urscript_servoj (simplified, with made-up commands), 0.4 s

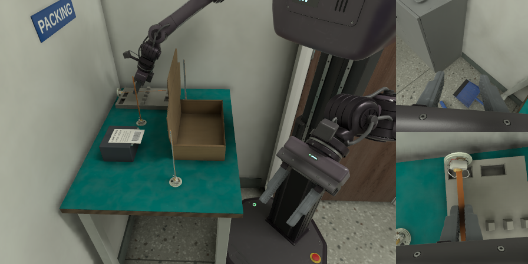R joints -42 55 18 70 -28 -13 -97, 268 -690 80, 33 -30 -90, -67 -74 0, 8. L joints 16 59 -80 135 60 -59 29, 405 167 279, 77 0 -64, 0 -100 0, 50. Torso joints 931. Base. Camera 689 295 685, -48 -61 -64, -78 62 -1
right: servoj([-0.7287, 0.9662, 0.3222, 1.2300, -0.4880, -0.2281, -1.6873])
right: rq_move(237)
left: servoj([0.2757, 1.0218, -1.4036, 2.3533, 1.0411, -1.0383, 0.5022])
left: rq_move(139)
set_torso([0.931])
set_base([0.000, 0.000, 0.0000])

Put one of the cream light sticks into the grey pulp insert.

right: servoj([-0.6418, 0.9522, 0.2379, 1.1540, -0.4587, -0.2085, -1.7205])
right: rq_move(255)
set_base([0.000, 0.000, -0.0002])
